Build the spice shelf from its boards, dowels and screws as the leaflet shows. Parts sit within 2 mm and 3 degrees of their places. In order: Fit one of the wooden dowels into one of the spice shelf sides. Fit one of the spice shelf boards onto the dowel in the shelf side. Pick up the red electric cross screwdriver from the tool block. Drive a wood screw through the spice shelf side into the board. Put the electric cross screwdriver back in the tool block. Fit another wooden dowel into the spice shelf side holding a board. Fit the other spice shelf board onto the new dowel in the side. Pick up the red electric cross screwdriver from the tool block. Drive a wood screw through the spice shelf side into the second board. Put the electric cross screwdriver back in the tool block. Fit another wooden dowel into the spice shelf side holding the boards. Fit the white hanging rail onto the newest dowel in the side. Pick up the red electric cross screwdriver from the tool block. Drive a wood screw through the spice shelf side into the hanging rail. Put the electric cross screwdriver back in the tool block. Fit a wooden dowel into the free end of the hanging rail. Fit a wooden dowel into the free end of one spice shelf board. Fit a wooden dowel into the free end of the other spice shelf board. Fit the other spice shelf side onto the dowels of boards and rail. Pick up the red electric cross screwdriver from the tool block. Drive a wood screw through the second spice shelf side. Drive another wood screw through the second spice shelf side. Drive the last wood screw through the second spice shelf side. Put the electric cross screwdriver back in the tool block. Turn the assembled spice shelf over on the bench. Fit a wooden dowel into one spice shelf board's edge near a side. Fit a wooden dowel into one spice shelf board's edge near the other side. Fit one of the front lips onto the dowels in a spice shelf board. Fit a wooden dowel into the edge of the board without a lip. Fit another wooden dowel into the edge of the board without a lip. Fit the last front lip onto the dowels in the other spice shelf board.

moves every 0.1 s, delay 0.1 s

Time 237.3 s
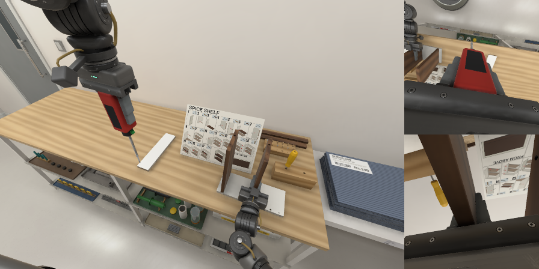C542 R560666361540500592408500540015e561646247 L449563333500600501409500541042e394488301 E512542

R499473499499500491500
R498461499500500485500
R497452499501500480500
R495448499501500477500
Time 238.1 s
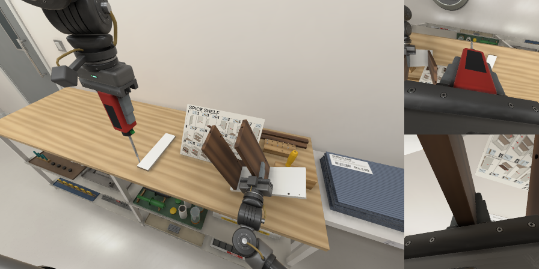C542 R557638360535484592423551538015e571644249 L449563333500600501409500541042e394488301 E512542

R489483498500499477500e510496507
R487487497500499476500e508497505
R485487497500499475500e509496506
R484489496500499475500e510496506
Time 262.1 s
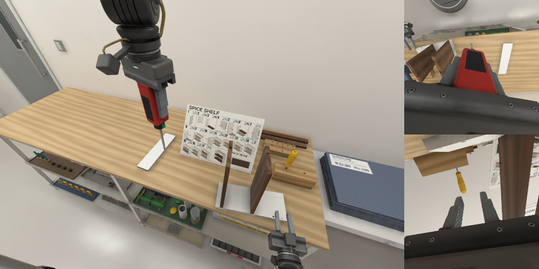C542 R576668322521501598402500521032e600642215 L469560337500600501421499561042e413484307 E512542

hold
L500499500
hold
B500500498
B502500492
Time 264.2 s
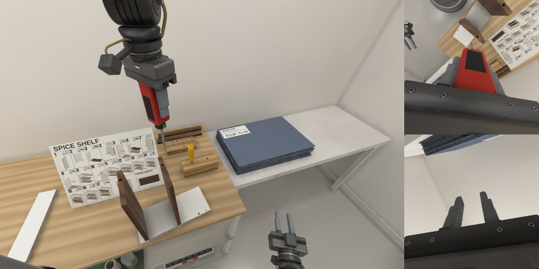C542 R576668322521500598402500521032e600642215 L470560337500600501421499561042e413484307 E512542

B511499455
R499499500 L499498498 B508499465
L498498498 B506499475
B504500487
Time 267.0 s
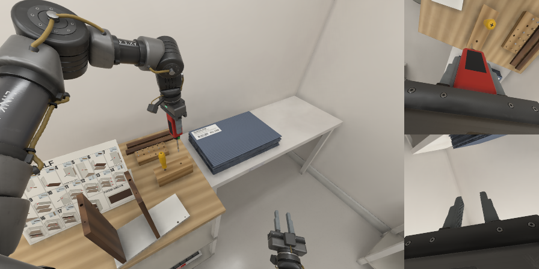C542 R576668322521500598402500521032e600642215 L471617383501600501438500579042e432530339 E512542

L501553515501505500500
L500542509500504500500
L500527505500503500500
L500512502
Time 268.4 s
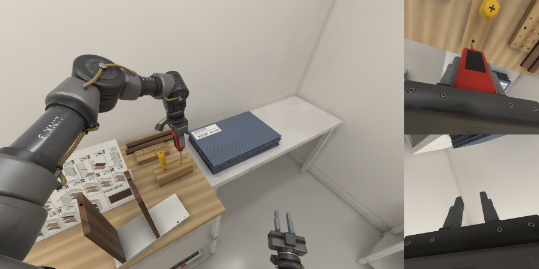C542 R576668322521500598402500521032e600642216 L471639389500600501444500583042e437545342 E512542

L498500500
L496502500
L495506499
L496510499
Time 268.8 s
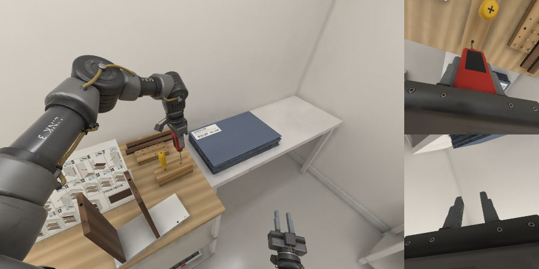C542 R576668322521500598402500521032e600642216 L470640389500600501444500583042e436545342 E512542

L497514499
L499518500
L500522500
L500525500e504523501
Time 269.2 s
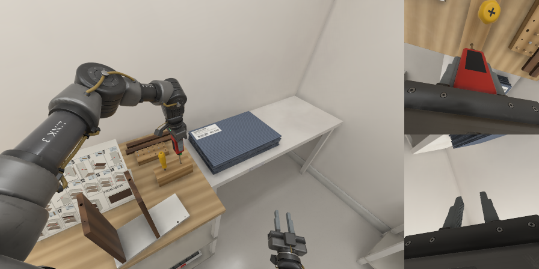C542 R576668322521500598402500521032e600642216 L469648389501600500444500583042e437551342 E512542

L500524500
L500521499
L500514499
L500508499
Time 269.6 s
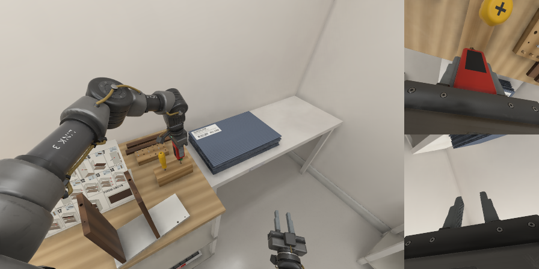C542 R576668322521500598402500521032e600642215 L469657389501600501444500583042e438559342 E512542

hold
hold
hold
L500500500500500500524
hold
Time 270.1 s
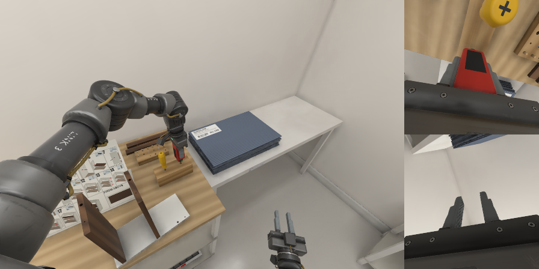C542 R576668322521500598402500521032e600642215 L469658389501600501444500583042e438560342 E512542

L500499499
hold
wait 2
L500498500
L500494500
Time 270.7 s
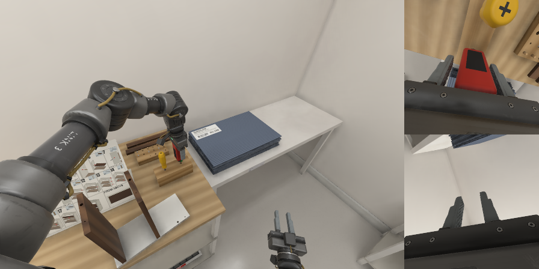C542 R576668322521500598402500521032e600642216 L469658389501600501444500583066e438559342 E512542

L500486500
L500477499
L500467499
L499458500
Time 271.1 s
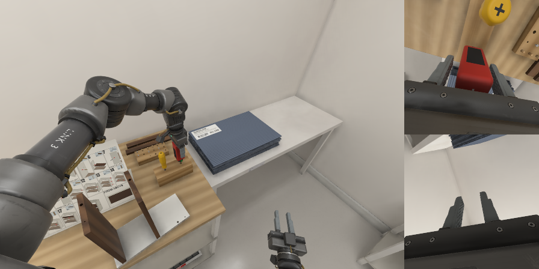C542 R576668322521500598402500521032e600642216 L469651389501600501444500583066e436553342 E512542

L495454501501498500500
L488455503503494499500
L476459506505489498500e468472495
L462463510507484497500e457474492
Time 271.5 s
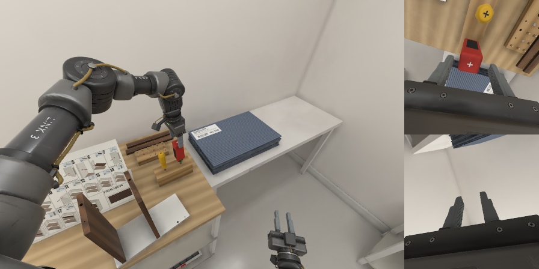C542 R576668322521500598402500521032e599642216 L466633390501600504440497580066e427541341 E512542

L452470512508480496500
L448479513508479494500
L446492514508479494500
L445505515509479493500
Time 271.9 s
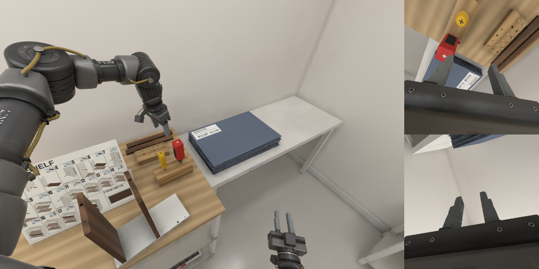C542 R576668322521500598402500521032e600642216 L447622395505599516420494560066e406537336 E512542

L448516515509480493500
L452523513508481493500e461519485
L461524510506484493500
L473520507505488495500
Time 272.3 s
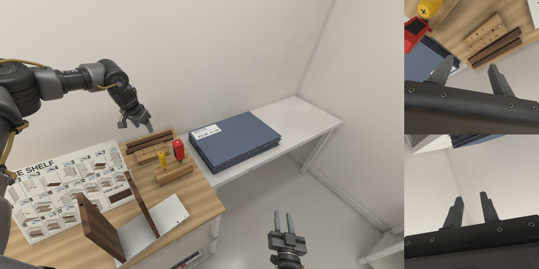C542 R576668322521500598402500521032e600642216 L427629400508595529406497535066e389545330 E512542

L485513505504492497500
hold
L499501500
hold
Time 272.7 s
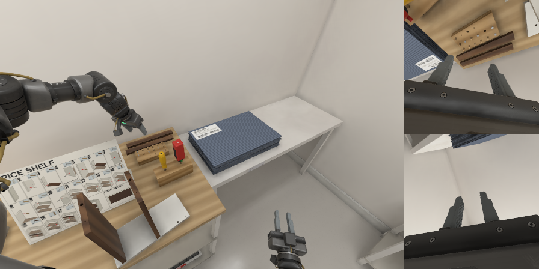C542 R576668322521500598402500521032e600642216 L421634402509594534403500526066e386548328 E512542

hold
B500500499
L500500500 B501500490
B503500474
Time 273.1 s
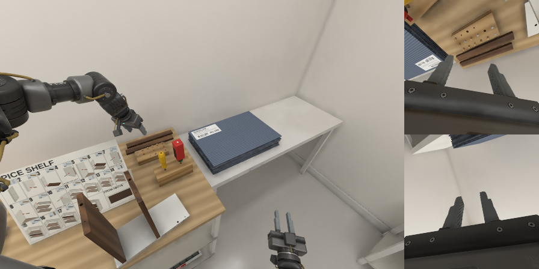C542 R576668322521500598402500521032e600642216 L421633402509594534403500526066e386548328 E512542

L503500501 B506500456
R503501500 L505500502 B507500444
B507500438
B507500439
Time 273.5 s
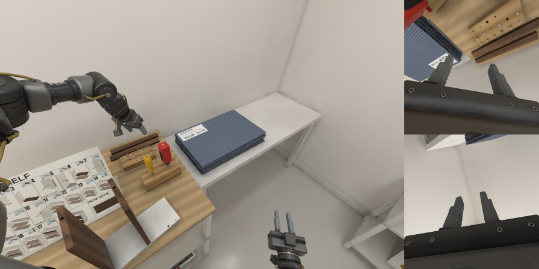C542 R576668322521500598402500521032e600642216 L422634402509594534404500526066e386548329 E512542

B507500448
B505500462
B503500479
L497500499
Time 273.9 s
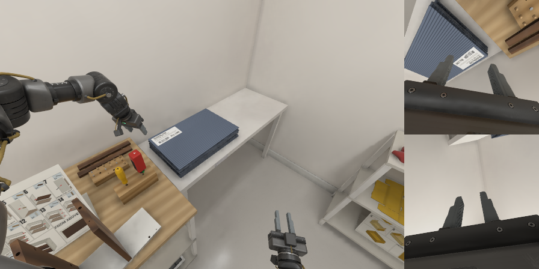C542 R576668322521500598402500521032e600642215 L421633402508594534403499526066e386548328 E512542

R498499500
hold
hold
hold
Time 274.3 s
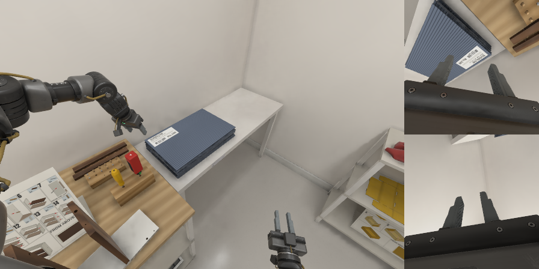C542 R576668322521500598402500521032e600642216 L421634402509594534403500526066e386548328 E512542

L500501500500500500460
L495507499500500500460
L488515497500500500460
L478528495500500500463
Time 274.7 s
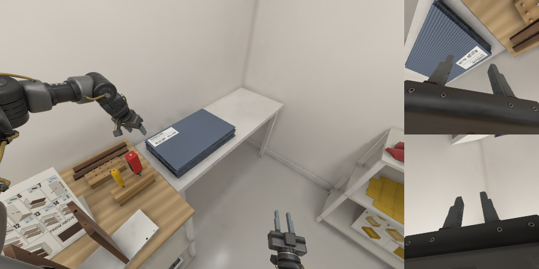C542 R576668322521500598402500521032e600642216 L420635402509594534403499526052e384549328 E512542

L471540493
L466547492
L465548492
L466547492e491524491
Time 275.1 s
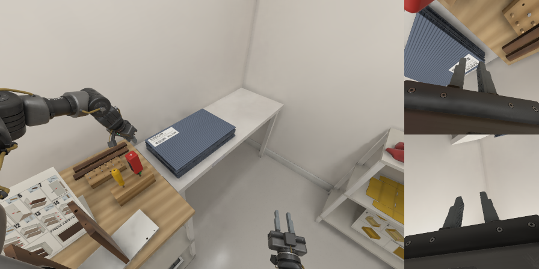C542 R576668322521500598402500521032e600642216 L408651399509594533404499526022e380560324 E512542

L467545492e495524495
L467544492e497524495
L469543492
L475535494
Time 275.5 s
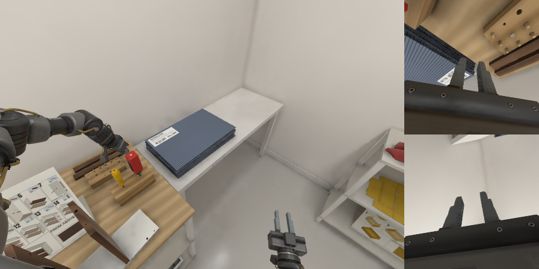C542 R576668322521500598402500521032e600642216 L396668396509594533403500526022e379567323 E512542

L483523496
L492510498
L498503499
hold
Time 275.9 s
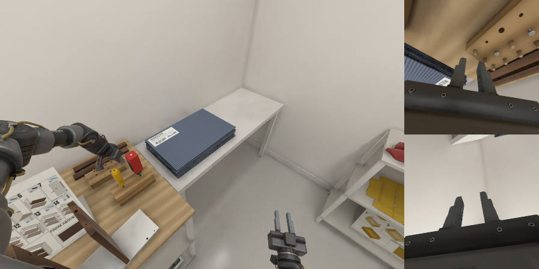C542 R576668322521500598402500521032e600642215 L389678394509594533404500526022e379574321 E512542

L500500500
hold
L499502499
L499504499
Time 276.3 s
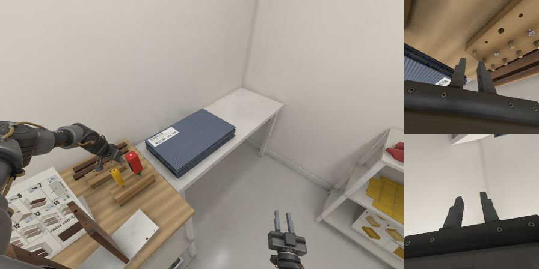C542 R576668322521500598402500521032e600642216 L388678394509594534403500526022e379574322 E512542

L498508499
L499512499
L499513499
L499511500
